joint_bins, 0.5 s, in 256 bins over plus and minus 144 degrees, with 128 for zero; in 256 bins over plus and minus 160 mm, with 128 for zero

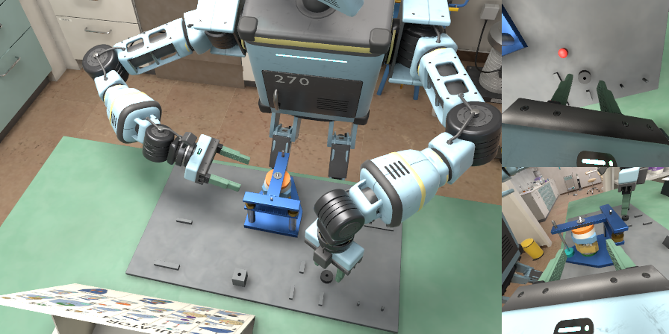R joints 80 67 -72 121 -38 37 -76, 404 -124 1011, 3 96 -28, 100 -3 0, 75. L joints 120 20 -103 75 -81 82 22, 579 116 955, -1 0 -100, 52 86 0, 46. Torso joints 440. Base. Camera 1042 96 1843, -61 -18 -77, -23 97 -5

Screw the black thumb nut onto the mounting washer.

128 128 128 128 128 128 128 173 127 128 128 127 128 127 128 107 128 128 128 128
